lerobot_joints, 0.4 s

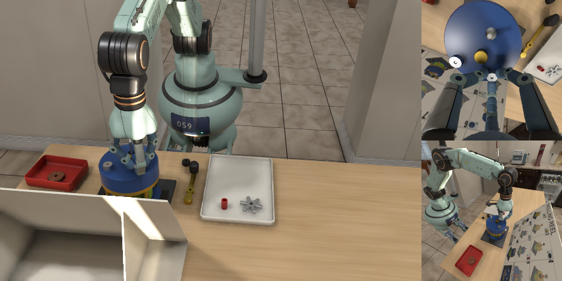R joints -4 33 61 -1 75 -88, 591 43 146, 0 -1 -100, -4 100 -1, 15, tips 0 -15 147, 14 8 146, -13 8 146. Torso joints 158. Base. Camera 1197 335 661, -80 -18 -57, -22 98 0
{"j1.pos": -4.4, "j2.pos": 32.5, "j3.pos": 61.0, "j4.pos": -1.2, "j5.pos": 75.3, "j6.pos": -87.9, "grip.pos": 11, "thumb_x.pos": 0.0, "thumb_y.pos": -15.2, "thumb_z.pos": 146.9, "index_x.pos": 14.0, "index_y.pos": 8.2, "index_z.pos": 146.3, "middle_x.pos": -12.9, "middle_y.pos": 7.9, "middle_z.pos": 145.9, "t1.pos": 157.9, "forward.pos": 0.0, "left.pos": 0.0, "turn_left.pos": 0.0}

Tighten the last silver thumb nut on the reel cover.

{"j1.pos": -4.6, "j2.pos": 32.5, "j3.pos": 61.0, "j4.pos": -1.4, "j5.pos": 75.3, "j6.pos": -32.2, "grip.pos": 0, "thumb_x.pos": 0.0, "thumb_y.pos": -3.2, "thumb_z.pos": 140.5, "index_x.pos": 1.0, "index_y.pos": 0.3, "index_z.pos": 138.6, "middle_x.pos": -0.8, "middle_y.pos": 0.9, "middle_z.pos": 139.8, "t1.pos": 157.9, "forward.pos": 0.0, "left.pos": 0.0, "turn_left.pos": 0.0}
